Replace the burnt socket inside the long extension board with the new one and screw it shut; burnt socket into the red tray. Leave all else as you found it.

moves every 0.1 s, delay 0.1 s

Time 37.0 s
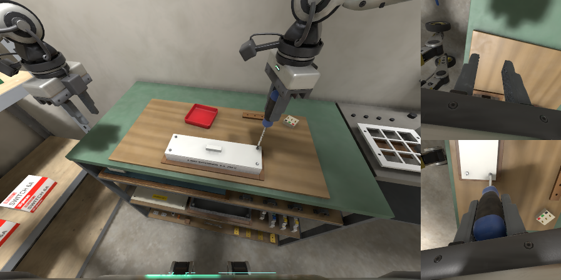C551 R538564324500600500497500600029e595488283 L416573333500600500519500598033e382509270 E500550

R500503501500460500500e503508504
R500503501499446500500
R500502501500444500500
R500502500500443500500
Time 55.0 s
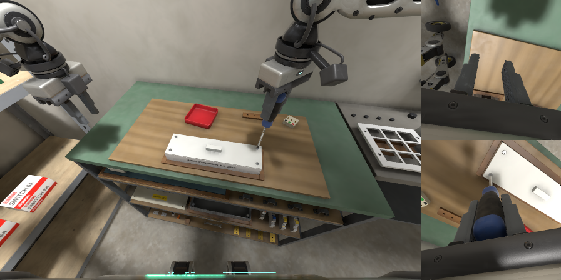C551 R538563324500600500430501428029e600501288 L416573333500600500519500598033e382509270 E500550

R501502500499443500500
R501502500500443500500
R501502500500443500500
R501502500500443500500e501507502
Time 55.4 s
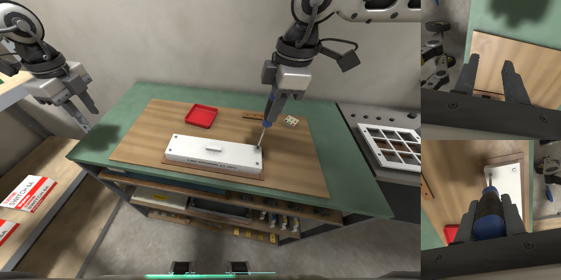C551 R538564324500600500506500400029e601504289 L416573333500600500519500598033e382509270 E500550

R501502500500444500500
R501502500500444500500
R501502501500443500500e501507502
R501502501500443500500
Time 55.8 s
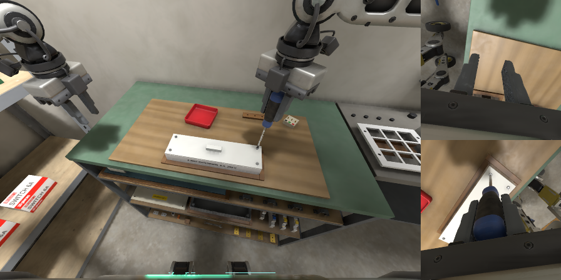C551 R538564324500600500578500437029e602507289 L416573333500600500519500598033e382509270 E500550

R500502501500443500500
R500502501500443500500
R500502501500447500500e501505501
R500502500500466500500
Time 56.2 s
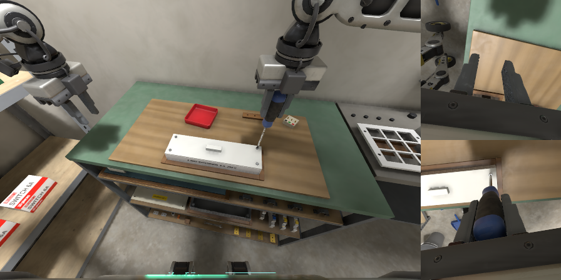C551 R538564324500600500599500513029e602510290 L416573333500600500519500598033e382509270 E500550

hold
R500502500500497500500
hold
hold
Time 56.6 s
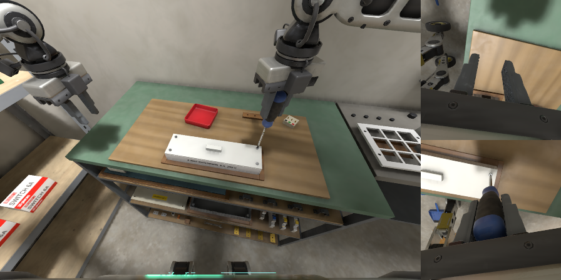C551 R538563324500600500597500524029e602510290 L416573333500600500519500598033e382509270 E500550

R500501501
R500499501
R500496500
R500492500
R500486500
